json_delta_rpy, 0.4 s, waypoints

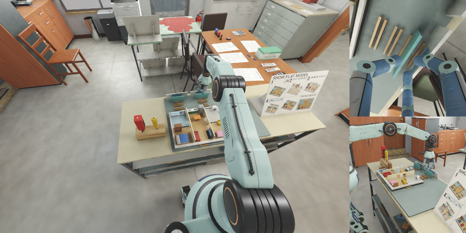R 688 -128 103, 0 0 -100, 100 1 0, 25, tips 0 -21 147, 18 10 146, -18 10 146. Base. Camera 39 198 774, 55 -9 -83, -17 -99 0

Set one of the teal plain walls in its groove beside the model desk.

{"arm": {"position": {"x": 1.3, "y": -0.4, "z": -28.2}, "rotation": {"roll": 0.0, "pitch": 0.0, "yaw": -0.1}, "thumb": {"thumb_x": 0.0, "thumb_y": -0.7, "thumb_z": -0.5}, "index": {"index_x": -0.3, "index_y": 0.2, "index_z": 0.2}, "middle": {"middle_x": -0.2, "middle_y": 0.1, "middle_z": 0.0}}}
